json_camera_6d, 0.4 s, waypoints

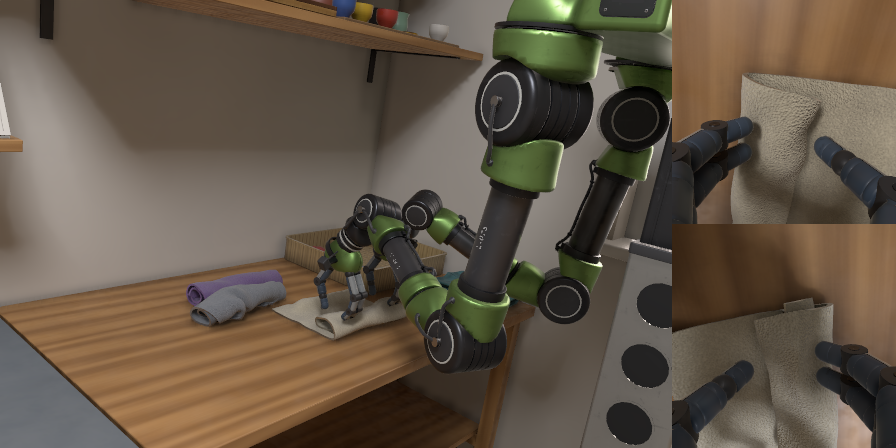R 112 166 1434, -13 96 23, 70 25 -67, 49, tips 0 -33 145, 12 33 146, -12 33 146. L 2 180 1310, -12 97 23, -77 -24 59, 49, tips 0 33 145, 12 -33 147, -12 -33 146. Base. Camera 533, 13 -96 -23
{"right": {"position": [0.112, 0.166, 1.434], "rotation": [0.705, -0.074, 0.706, 0.697, 0.255, -0.670], "gripper": 0.049, "thumb": [0.000, -0.033, 0.145], "index": [0.012, 0.033, 0.146], "middle": [-0.012, 0.033, 0.146]}, "left": {"position": [0.002, 0.180, 1.310], "rotation": [-0.627, 0.102, -0.772, -0.769, -0.237, 0.593], "gripper": 0.049, "thumb": [0.000, 0.033, 0.145], "index": [0.012, -0.033, 0.147], "middle": [-0.012, -0.033, 0.146]}, "base": [0.000, 0.000, 0.000]}

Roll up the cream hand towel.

{"right": {"position": [0.129, 0.174, 1.418], "rotation": [0.703, -0.068, 0.707, 0.663, 0.422, -0.618], "gripper": 0.036, "thumb": [0.000, -0.023, 0.143], "index": [0.012, 0.024, 0.145], "middle": [-0.012, 0.025, 0.145]}, "left": {"position": [0.018, 0.189, 1.295], "rotation": [-0.628, 0.109, -0.770, -0.736, -0.403, 0.544], "gripper": 0.035, "thumb": [0.000, 0.023, 0.143], "index": [0.012, -0.025, 0.145], "middle": [-0.012, -0.025, 0.145]}, "base": [0.000, 0.000, 0.000]}
